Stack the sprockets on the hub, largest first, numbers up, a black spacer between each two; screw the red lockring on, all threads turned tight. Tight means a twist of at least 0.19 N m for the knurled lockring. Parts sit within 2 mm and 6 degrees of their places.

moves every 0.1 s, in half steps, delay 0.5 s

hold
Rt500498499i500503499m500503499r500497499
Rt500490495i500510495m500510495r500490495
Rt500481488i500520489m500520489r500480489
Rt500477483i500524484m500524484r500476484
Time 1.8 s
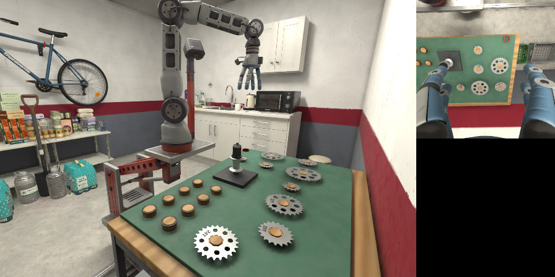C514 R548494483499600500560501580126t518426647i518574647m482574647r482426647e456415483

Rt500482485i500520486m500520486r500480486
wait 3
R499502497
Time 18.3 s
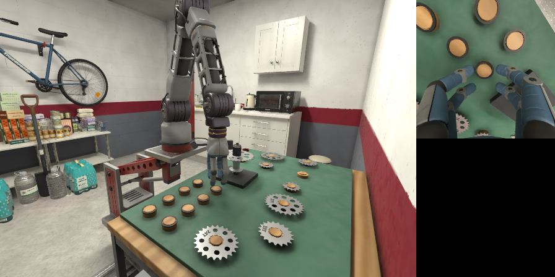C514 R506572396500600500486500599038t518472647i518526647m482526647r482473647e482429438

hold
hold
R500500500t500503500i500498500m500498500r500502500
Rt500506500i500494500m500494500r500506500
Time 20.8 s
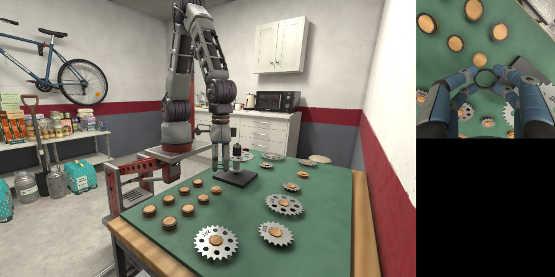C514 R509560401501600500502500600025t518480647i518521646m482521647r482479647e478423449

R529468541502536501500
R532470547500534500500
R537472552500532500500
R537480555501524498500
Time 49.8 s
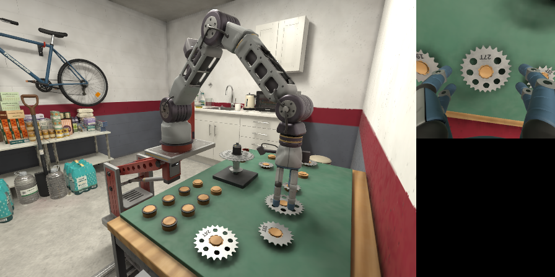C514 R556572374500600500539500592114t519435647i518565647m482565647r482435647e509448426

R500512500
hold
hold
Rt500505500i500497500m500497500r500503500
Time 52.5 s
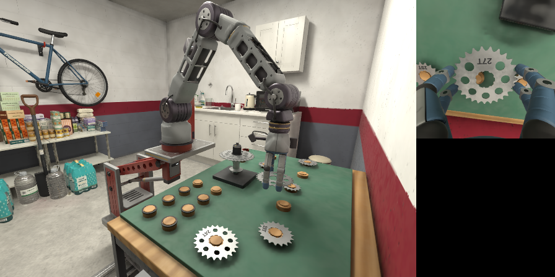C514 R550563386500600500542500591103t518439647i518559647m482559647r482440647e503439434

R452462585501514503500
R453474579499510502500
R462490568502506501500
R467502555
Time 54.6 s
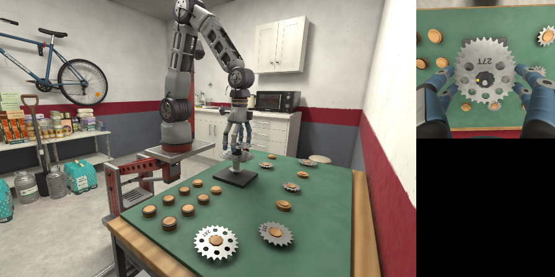C514 R527550426498600502560500580103t518439647i518559647m482558647r482440647e478419466

R500510500
hold
hold
hold
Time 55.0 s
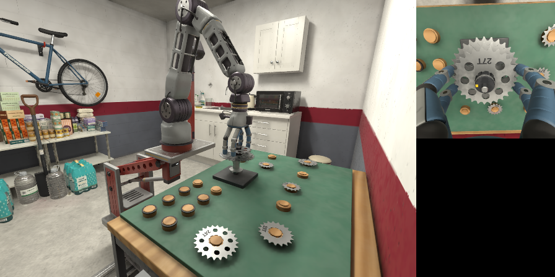C514 R527555426498600502560500580103t518439647i518559647m482558647r482440647e481420464

R500500500i500497500m500497500r500505501
Rt500501500i500499500m500499500r500502500
Rt500499500i500501500m500501500r500499500
hold
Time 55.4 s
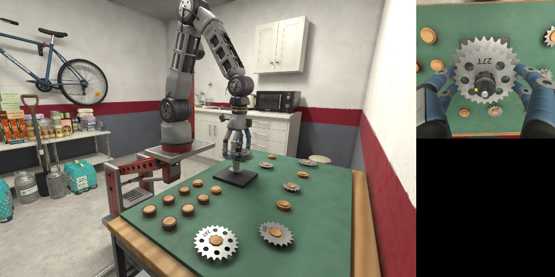C514 R527557426499600502560500580103t518439647i518559647m482559647r482440647e482420462

Rt500499500i500501500m500501500r500499500
Rt500499500i500501500m500501500r500499500
Rt500497500i500504500m500505500r500497500
Ri500504500
hold
Ri500502500
R500498500
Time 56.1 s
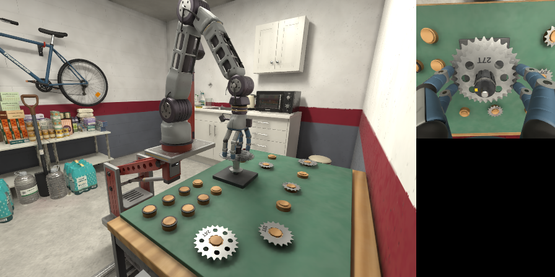C514 R527557426499600502560500580106t518438647i518560647m482560647r482439646e482420462

R500490500
R500480500
R498468499
R495462492t500502500i500499500m500499500r500502500
R486456480t500506500i500495500m500495500r500506500
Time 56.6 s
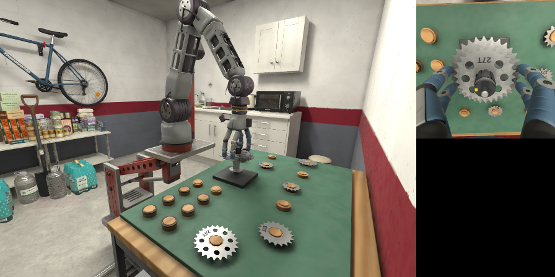C514 R527557426499600502560500580113t518435647i518564647m482564647r482436646e482420462

R476456467t500509499i500492500m500492500r500509500
R460466446t500510499i500490500m500489500r500511500
R450484428t500508500i500489500m500489500r500511500
R441504419497500501500t500506500i500489500m500488500r500511500
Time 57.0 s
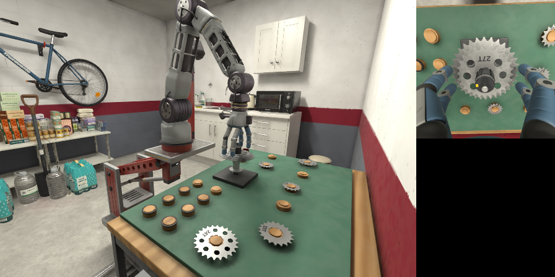C514 R527553426499600502560500580114t518435647i518565647m482564647r482436646e480419464

R439518415t500505500i500489500m500488500r500512500
R439534415t500505500i500489500m500488500r500512500
R440544418498500499500t500506500i500488500m500488500r500512500
R442552421t500508500i500488500m500488500r500512500
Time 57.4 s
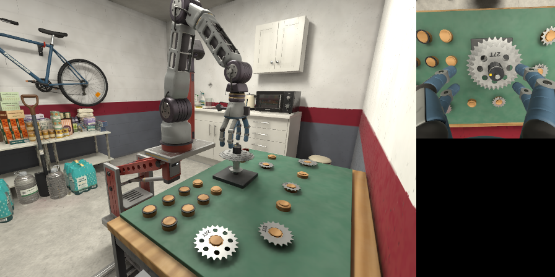C514 R522545420499600502560499580097t518444647i518557647m482557647r482444646e474418467

R446558426t500509500i500488500m500488500r500512500
R453564435t500509500i500490500m500495500r500505500
R460562446t500509500i500495500m500495500r500505500
R471560459t500510500i500496500m500497500
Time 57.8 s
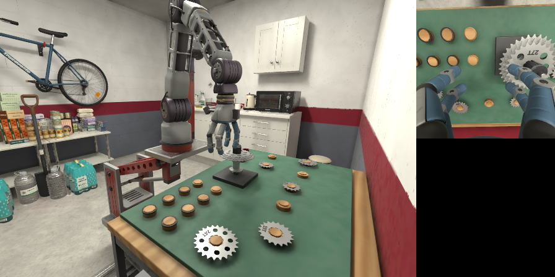C514 R510547403499600501560500580078t518451647i518545647m482543647r482458646e473419459

R480554474t500503500i500495499m500495499r500505499
R489542487t500513497i500479494m500479494r500521494
R495530492t500502500i500499500m500499500r500500501
R499516497t500503500i500499500m500499500r500501500
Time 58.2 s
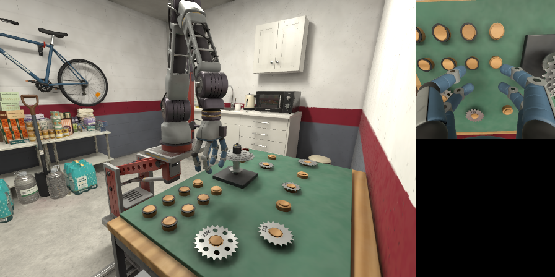C514 R499559388500600501560499580054t518461647i518531647m482530647r482470647e475425443

Ri500510503m500510503r500489503
Ri500506501r500494501
hold
R500502500m500502500
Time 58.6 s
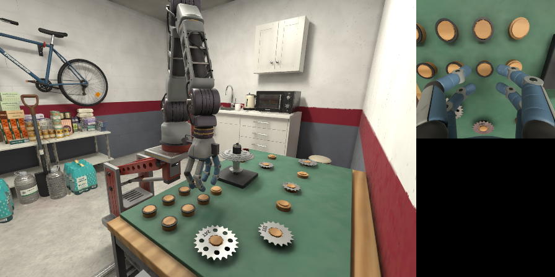C514 R495570382500600501560499580037t518470646i518523646m482524646r482477645e476430432

R500510500
R503522499
R503532499
R503536499
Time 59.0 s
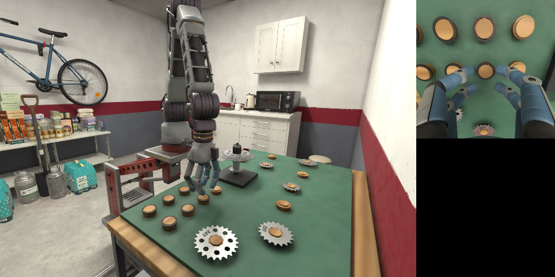C514 R495572381500600500560500580037t518473646i518526647m482526647r482474647e477431430

R500532500
R500524500
R500514500
hold
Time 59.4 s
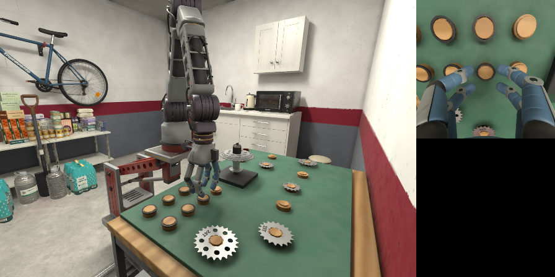C514 R495575381500600500560500580038t518473646i518527647m482527647r482473647e478433428

hold
Rt500501500i500498500m500498500r500502500
Rt500504500i500495500m500495500r500505500
hold
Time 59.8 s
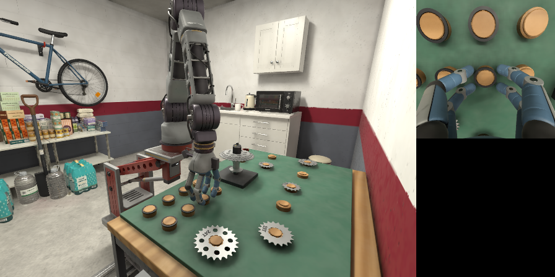C514 R495581381500600500560500580038t518473646i518527647m482527647r482473647e479436424

Rt500504500i500495500m500495500r500505500
Rt500504500i500495500m500495500r500505500
Rt500504500
Rt500501500i500498499m500498499r500502499
Rr500502499
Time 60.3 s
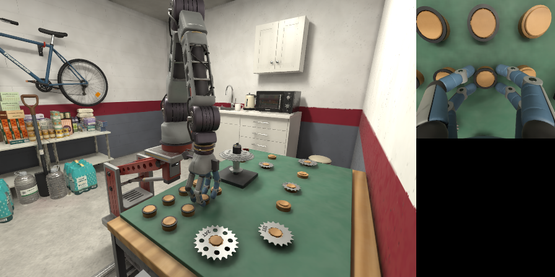C514 R495581381500600500560500580033t518475646i518524647m482525647r482475647e479436424

Ri500498499
hold
hold
R500492500
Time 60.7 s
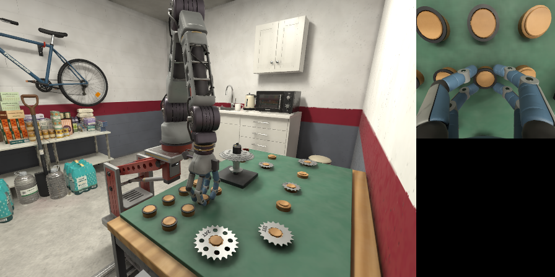C514 R495581381500600500560500580026t518479646i518521647m482521647r482479647e479436424

R500482500i500499500
R501474503
R504470505
R511464516
R519456527
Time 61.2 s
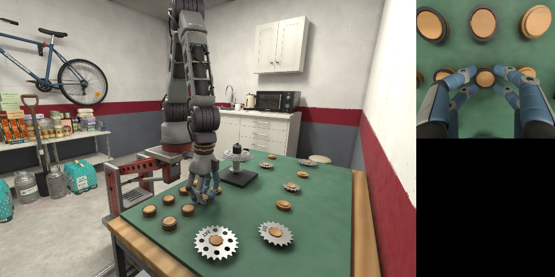C514 R495581381500600500560500580027t518478646i518521646m482520646r482479646e479436424

R529448541
R536442549
R542436558
R547436565i500498499
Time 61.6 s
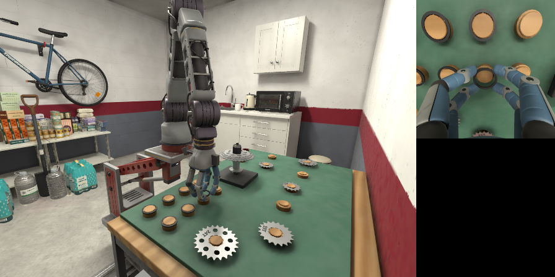C514 R495576382500600500560500580027t518478646i518521647m482520646r482480646e478433427

R551436570
R550440572501500498500
R552444573r500501500
R554450574
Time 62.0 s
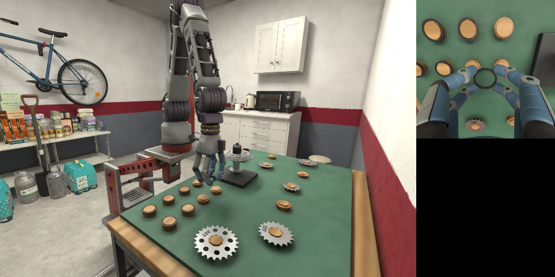C514 R502565391500600500560500580027t518478646i518521647m482520646r482480646e477425443

R552460573i500499500
R548470568
R541484560r500502499
R536494549
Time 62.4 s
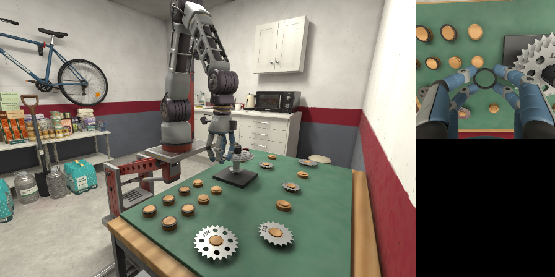C514 R510553403500600500560501580027t518478646i518521646m482520646r482480646e476421455

R525502536
R518506525r500501500
R509506512
hold
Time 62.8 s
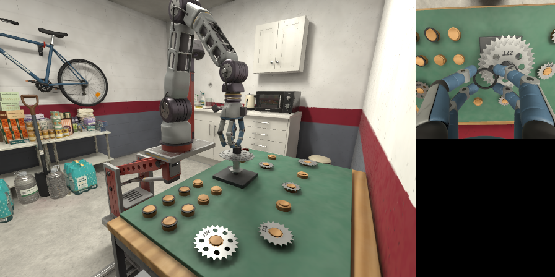C514 R521545418500600500560501580027t518478646i518521646m482520646r482479647e473418467

hold
hold
R502510501
R502520501
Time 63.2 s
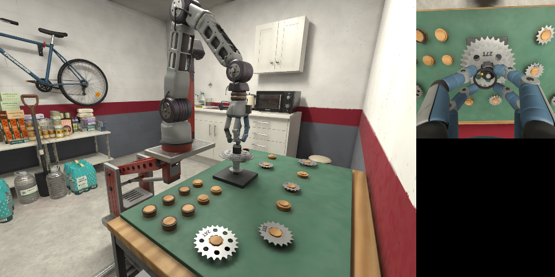C514 R526544426500600500560500580027t518478646i518521646m482520646r482480646e474417469

R502522501
R500518500
R500518500
R500518500
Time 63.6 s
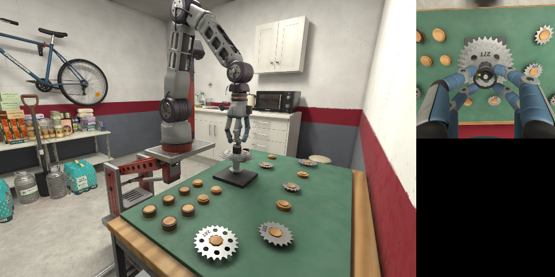C514 R527545426500600500560500580027t518478646i518521646m482520646r482479647e474418469

R500518500
R500518500
R500520500
R500518500
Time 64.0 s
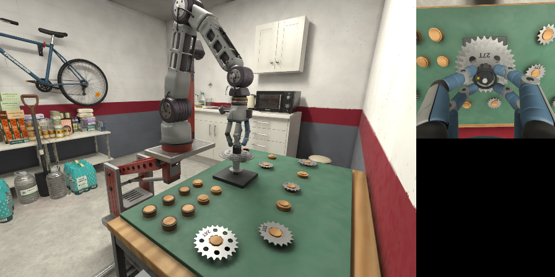C514 R527549426500600500560500580027t518478646i518521646m482520646r482479647e476418467

R500514500
R499508502m500500501
R500506500i500499500m500500501r500501500
Rt500499500i500501500m500500499r500499500
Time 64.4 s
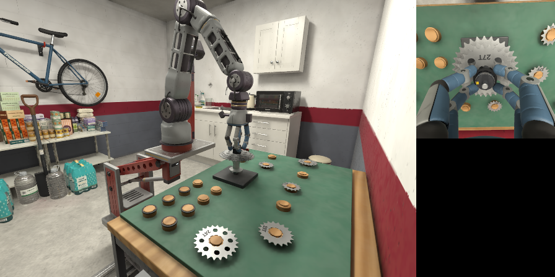C514 R527553426500600500560500580027t518478646i518521646m482520646r482479647e479419465

Rm500501499
Rt500498500i500502500r500498500
Rt500498500i500502500m500502500r500498500
Rt500496500i500504500m500504500r500495500
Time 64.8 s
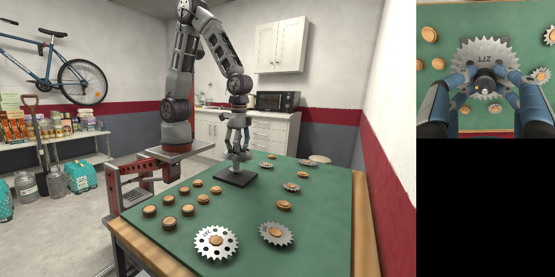C514 R527555426500600500560500580027t518478646i518521646m482521647r482479647e481420464

Rt500496500i500505500r500495500
Rt500496500i500505500r500495500
Rt500497500i500504500
Ri500503501r500497501
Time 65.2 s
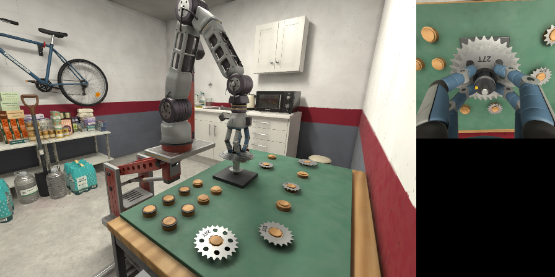C514 R527556426500600500560500580029t518477646i518522646m482522646r482479646e481420464

hold
Ri500501500r500499500
Rt500501500i500499500m500499500r500502500
hold
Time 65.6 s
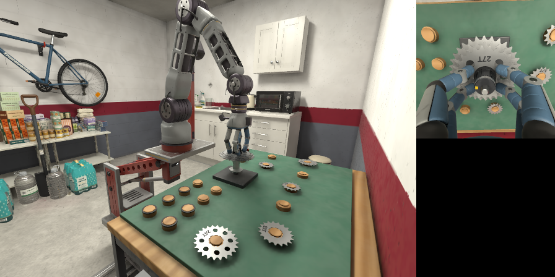C514 R527556426500600500560500580037t518473646i518526646m482525646r482474646e481420464

R500500500t500503500i500497500m500497500r500504500
R500492500t500507499i500490498m500491498r500510498
R500480500t500508498i500488497m500489497r500512497
R499466497t500498500i500500501m500501500r500499500
R498458492t500477502i500524503m500524503r500475503
R493452477t500465502i500539503m500540503r500461503
R488452458t500470500i500534500m500535501r500465500
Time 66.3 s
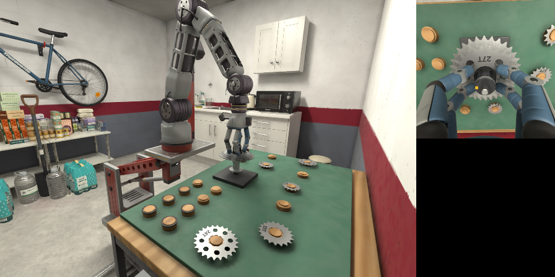C514 R527556426500600500560500580037t518473646i518526646m482524646r482475646e481420464

R482462433
R478474412
R473492398
R470504394r500499500
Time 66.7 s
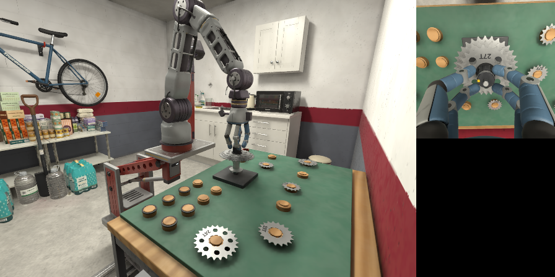C514 R527548425500600500560500580049t518465647i518530647m482529647r482470647e476418467

R470516394
R471522397
R471528397
R471530397
